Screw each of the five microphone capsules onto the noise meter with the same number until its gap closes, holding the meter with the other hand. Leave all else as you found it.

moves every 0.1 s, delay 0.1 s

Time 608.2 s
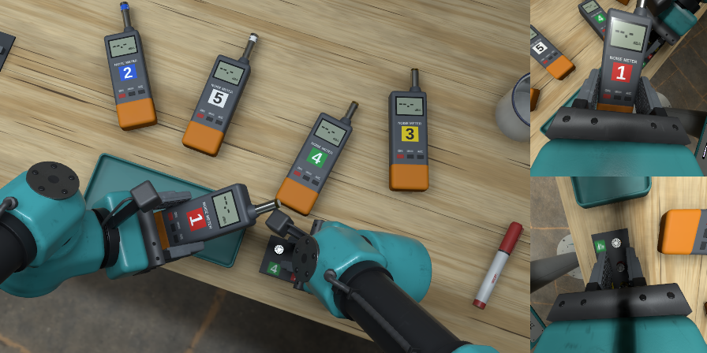C578 R508722267452587515530500595025 L475698274578559521527500404054

hold
R500500500500500500500
hold
hold
hold
R500492500
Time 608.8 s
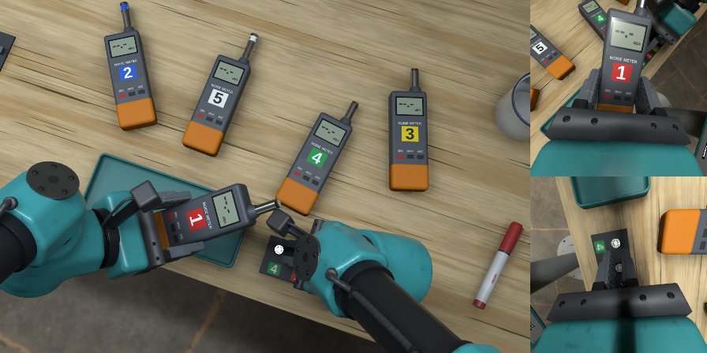C578 R508722267452586515531500595012 L475698274578559521527500404054

R500483500
R500473502499500503500
R500469504499501508500
R502472507498502513500
R502477509497502518500
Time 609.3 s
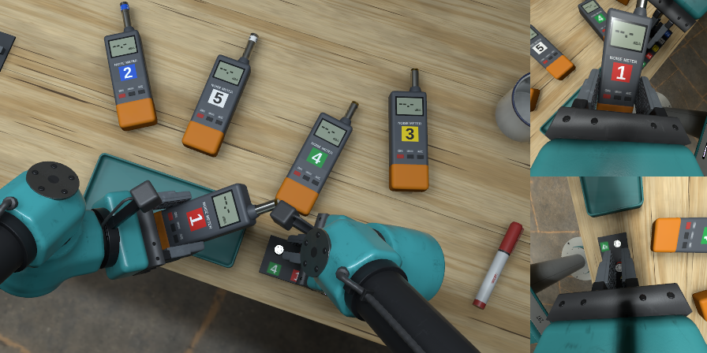C578 R508713267449585515531502595012 L475698274578559521527500404054

R502479510496501520500
R501479510496501521500
R502479511495501521500
R503479511495501520500
R503479510495501520500
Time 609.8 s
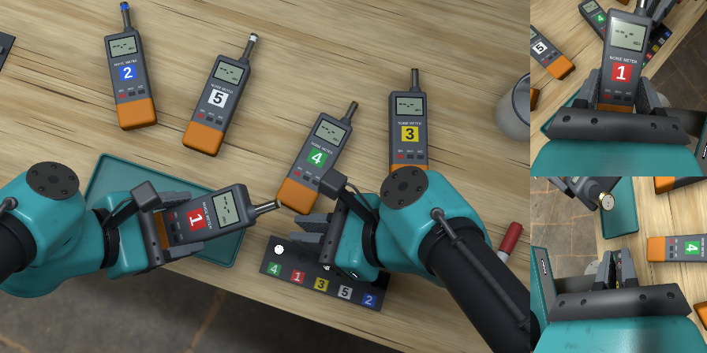C578 R509700272424564512531519593012 L475698274578559521527500404054

R503479510495500520500
R503479510495500521500
R503479510494500521500
R503479510494499520500
R503479510494498520500
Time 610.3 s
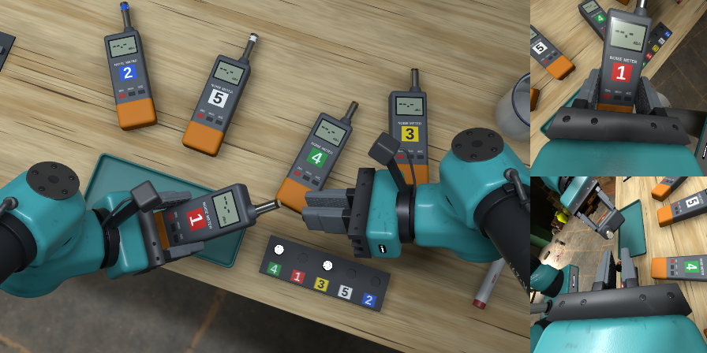C578 R511687278405530508520539590012 L475698274578559521527500404054

R503480509494498519500
R501484507495498517500
R493492503496498513500
R486500499497499507500
R489503499499500503500
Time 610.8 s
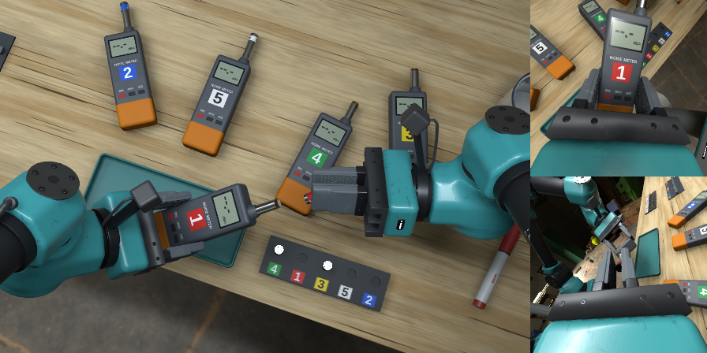C578 R511678282400502503503551586012 L475698274578559521527500404054

R497502499500500501500
R500501500
hold
R499500500
R496502500
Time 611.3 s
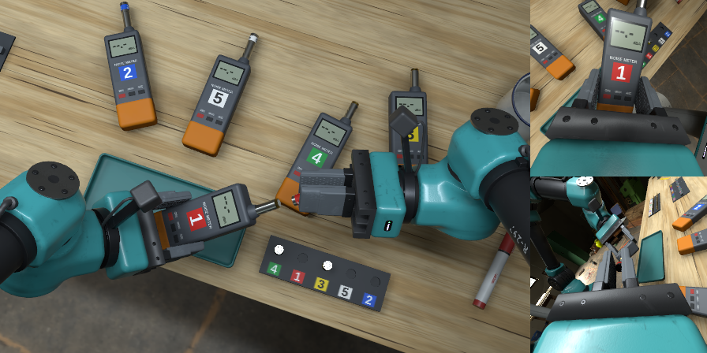C578 R508678282400497502501552585012 L475698274578559521527500404054

R494503500
R492504500499499501500
R493503500
R495502500
hold
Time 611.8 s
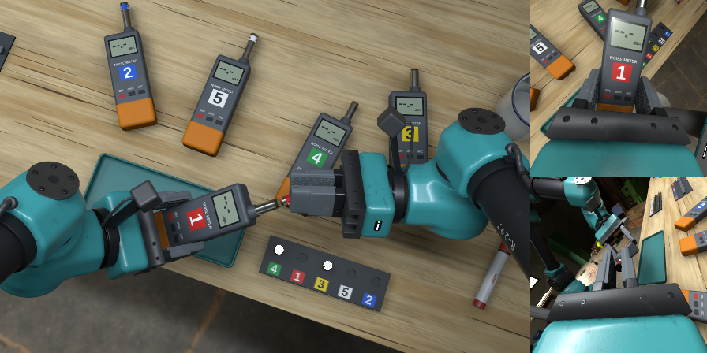C578 R505680282400497501499553585012 L475698274578559521527500404054

hold
hold
R499501500500499499500
R498502499500499498500
R497501499
R498500499
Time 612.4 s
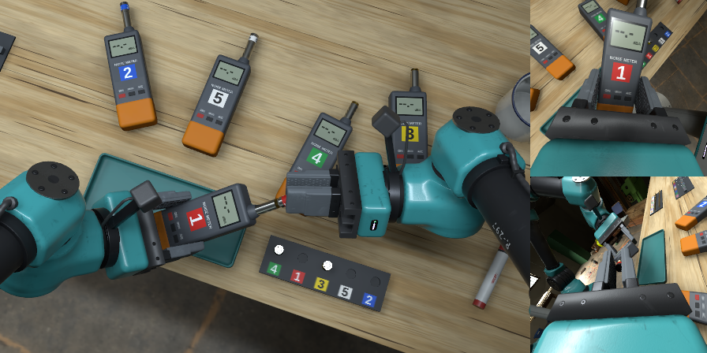C578 R504680282400498500499553585012 L475698274578559521527500404054

R498501500
R498501500499500500500
R499501500493503498500
R499501501485506495500
R500502502477510493500
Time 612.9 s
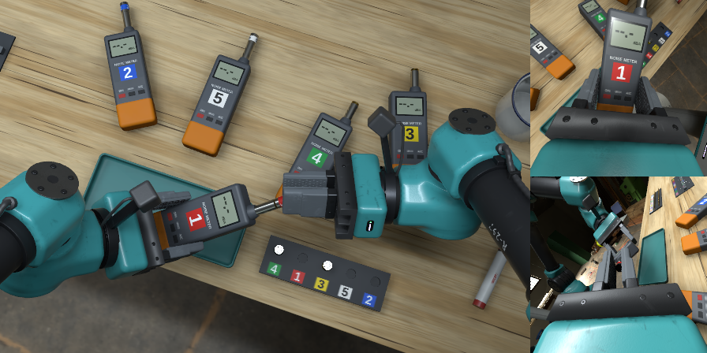C578 R503681282400499502502556583012 L475698274578559521527500404054

R500503502472513492500
R500503502470514491500
R500503502470513492500
R501503501470514492500
R501503501470514491500
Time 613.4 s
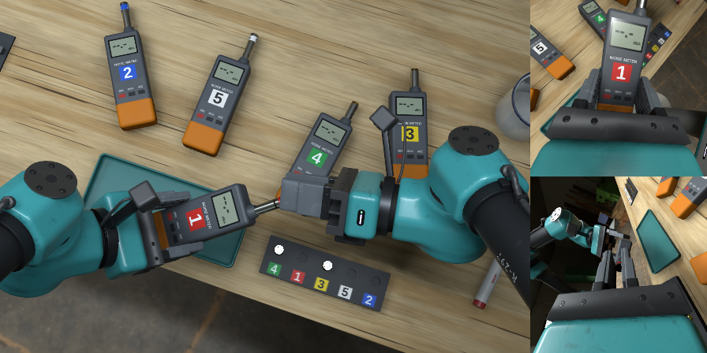C578 R503682283404520520527587542012 L475698274578559521527500404054

R501503500470514491500
R501504500470514492500
R501503500470514492500
R501503500470514492500
R500502499471513492500
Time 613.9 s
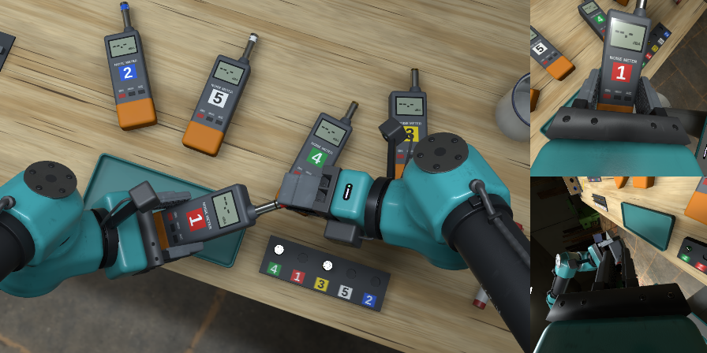C578 R504684283414546524544589487012 L475697274578558521526500404054

R501503499470514491500 L500501500500500501500
R501502498469514491500
R501502498469514492500
R501502498470514492500
R501501497470514492500
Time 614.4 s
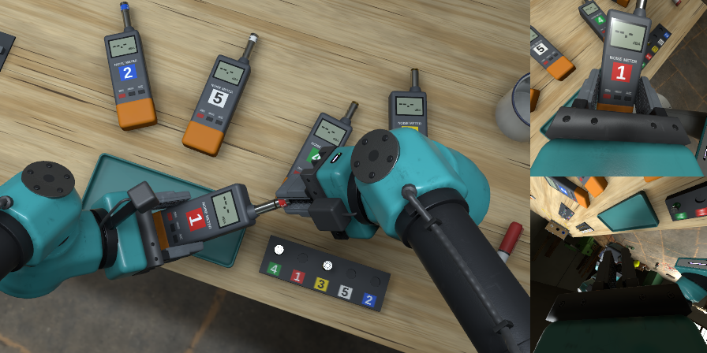C578 R505685282429570511546557432012 L475697274579558522527500404054

R501501497470514492500
R500500497470514492500
R500499497470514492500
R500500496469514491500
R500499496469514492500
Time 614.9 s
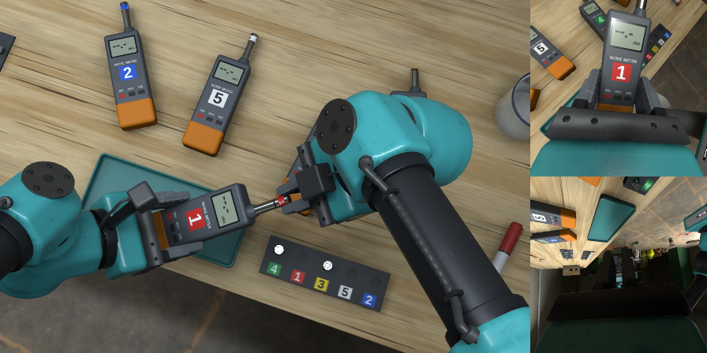C578 R506686280442580482526497403012 L475697274579558522527500404054

R500499497471513493500 L501500500
R500499498482508495500
hold
hold
hold
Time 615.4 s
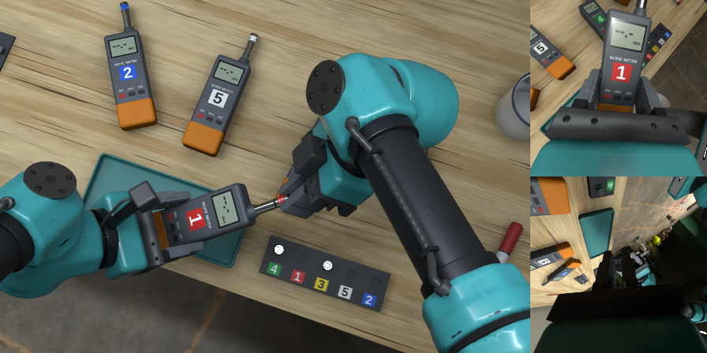C578 R506685279446575462507458409012 L475697274578558522527500404054

R499500500500500501515
hold
hold
hold
R500500500503498501500
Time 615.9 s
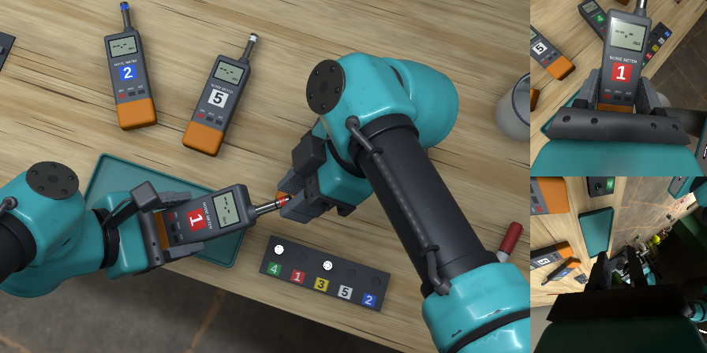C578 R506686279446575462507458409027 L475698274578559521526500404054

R499501502519492508500
R498501504535485515500
R498499504541481517500
R498499504539482516500 L500500500
R498498503537482515500
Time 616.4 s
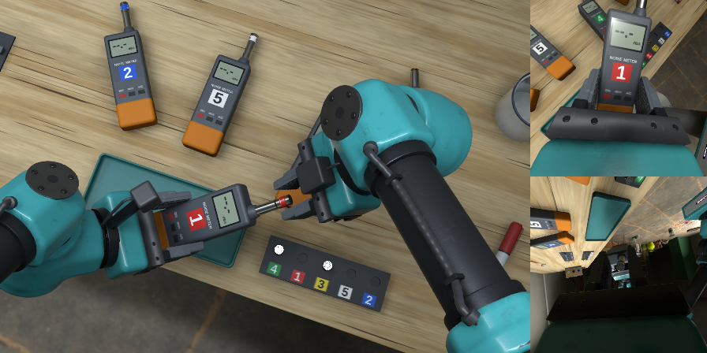C578 R505686280437576482529502404027 L475698274578559521526500404054

R499498503535482514500
R498498502535482513500
R498498502534481513500
R498497501534480513500
R498498500534480512500
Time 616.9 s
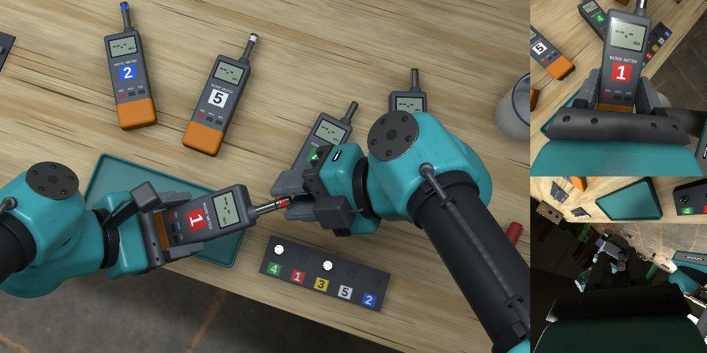C578 R504685282420560504547567442027 L475698274578559521526500404054

R498497499535479512500
R498497499536478511500
R499498499538477511500
R499498498540475511500
R499498498542474510500
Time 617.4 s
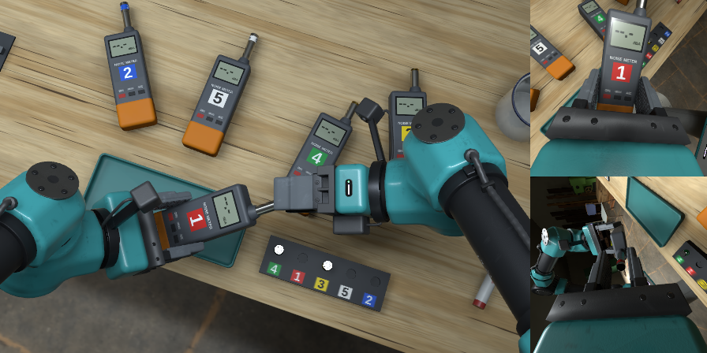C578 R503683281408540503540591507027 L475698274578559521526500404054

R499499497544474510500
R500499497547474510500
R500500498548474509500
R500500498548475508500
R500501498549476507500
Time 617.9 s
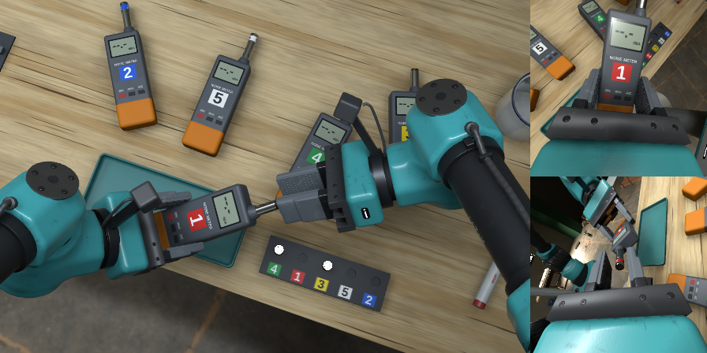C578 R503683280405527484501555584027 L475698274578559521526500404054

R500501498550478507500
R500502499550479508500
R501502500550479508500
R500502500550481508500
R500501500543485508500
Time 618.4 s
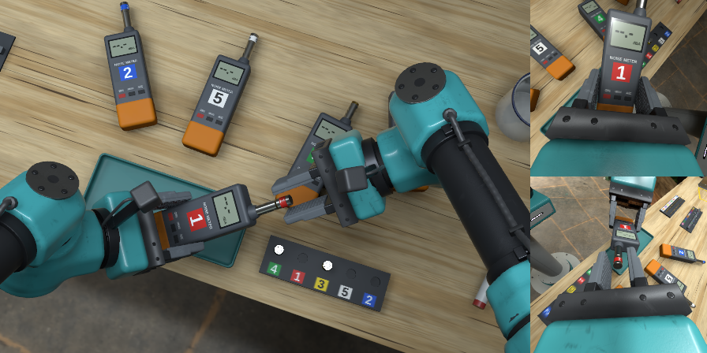C578 R503683279411536472457457579027 L475698274578559521526500404054

R500500500524492504500
hold
R500500500501499500500
hold
hold
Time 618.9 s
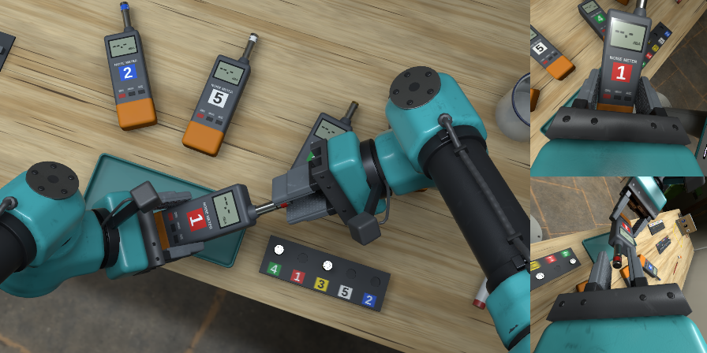C578 R503684279412540474452427549027 L475698274578559521526500404054

hold
R501501500500501500481
hold
hold
hold
hold
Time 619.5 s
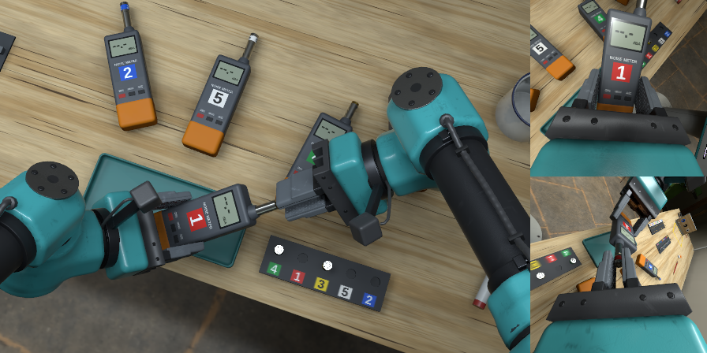C578 R503684279412540475453427549013 L475698274578559521526500404054

hold
R500500500496501499496
R500500500480509495500
R500500500463517490500
R500500499455520488500
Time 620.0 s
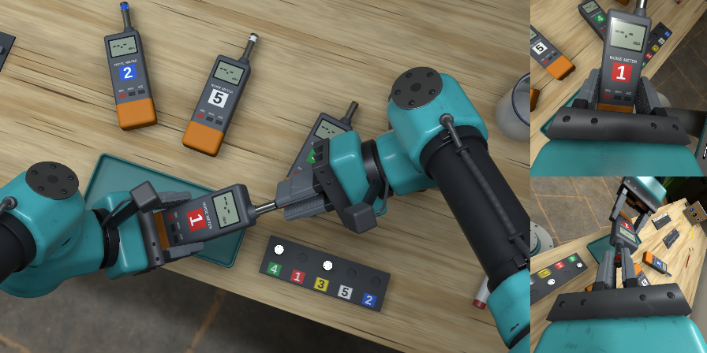C578 R503684279412540475454442567012 L475698274578559521526500404054

R499500500454521487500
R499500500453521487500
R500500500453521487500
R500500500454521487500
R500500500453522487500
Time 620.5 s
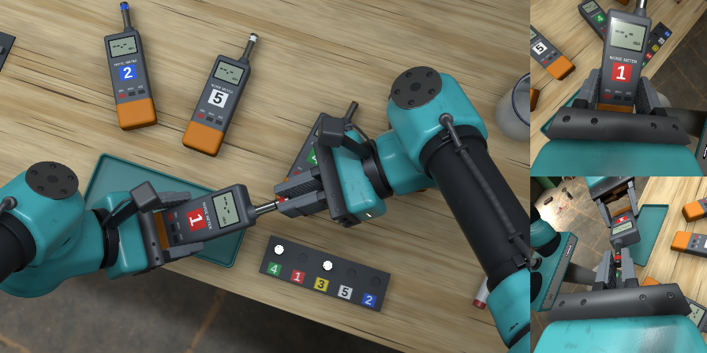C578 R503684279412540474480518596012 L475698274578559521526500404054

R499500500453522487500
R500500500454521487500
R500500500454521487500
R500501500453521487500
R500500500453522487500
